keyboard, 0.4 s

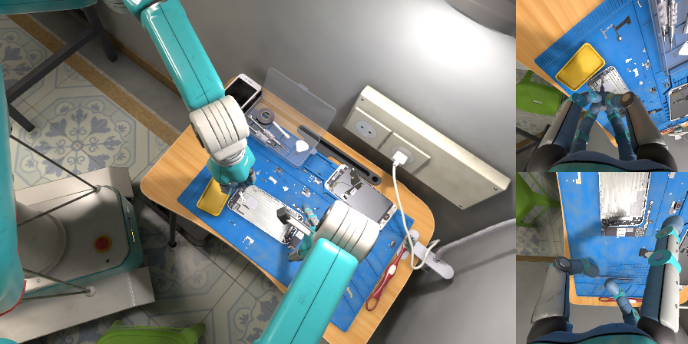R 142 705 105, 0 100 0, 99 0 16, 16, tips 0 -15 111, 93 0 111, 0 14 111, -95 0 110. L -11 688 249, 11 99 -4, 40 -1 92, 3, tips 0 8 123, 8 0 123, 0 -8 123, -9 0 123. Base. Camera 785, 4 93 36, 100 -5 0

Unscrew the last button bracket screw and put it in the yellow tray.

L> a4 w1 i5 e46 l1 x3 thumb 0 2 1 index 4 0 2 middle 0 -3 3 ring -3 0 2
